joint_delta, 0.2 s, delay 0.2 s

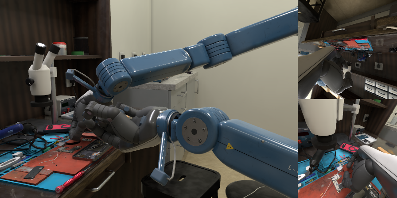R joints 69 -11 -85 47 25 -78 127, 927 189 28, 33 26 -91, 61 -80 -1, 4, tips 24 47 154, 25 84 156, 9 61 105, -14 58 94, -30 56 85. L joints -6 38 -4 117 30 -18 -131, 752 380 169, 92 13 38, -36 67 65, 3, tips 25 -49 155, 25 -84 157, 9 -62 105, -14 -57 94, -30 -56 85. Torso joints 337. Camera 441 861 307, 30 -94 -18, -95 -31 0

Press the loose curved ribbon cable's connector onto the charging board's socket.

R498498500496499503500499t500502501i500501500m500500501r500500500l500500500 L502502499500502499501501t500499500i500500500m500500500r500500500l500500500
